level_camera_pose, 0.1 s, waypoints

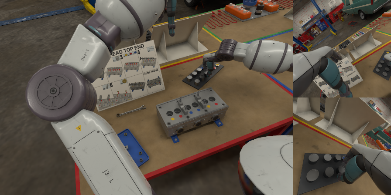R 316 710 840, 1 100 -1, -13 1 99, 14, tips 21 34 153, 23 83 155, 9 54 93. L 44 314 687, 0 100 0, 33 0 -95, 119, tips 22 14 152, 30 -130 154, 6 -130 154. Base. Camera 752, -7 73 68, 100 9 0
R579678460501600499487501599014t500500500i500500500m500500500 L511578422500600500533500405119t500500500i500500500m500500500 B500500500

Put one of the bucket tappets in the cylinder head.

R579677460501600499487501599000t502522493i503479494m500500497
